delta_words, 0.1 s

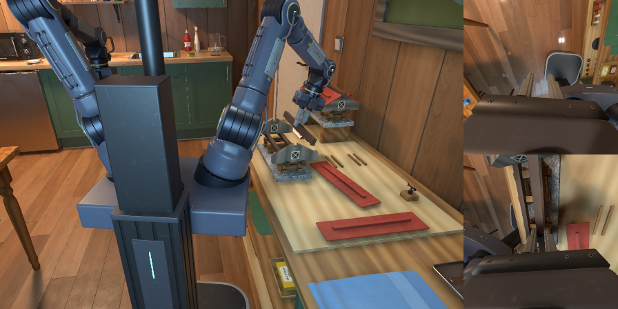R 255 430 1130, -32 95 -5, 93 33 16, 14. L -481 327 1142, 0 100 0, 99 0 -10, 29. Base. Camera 610, -1 44 90, 100 1 0

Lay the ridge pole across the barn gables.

R left 27 up 11 away 3 tipnear 1 tipleft 2 close 14 L right 0 tipaway 0 B500500500
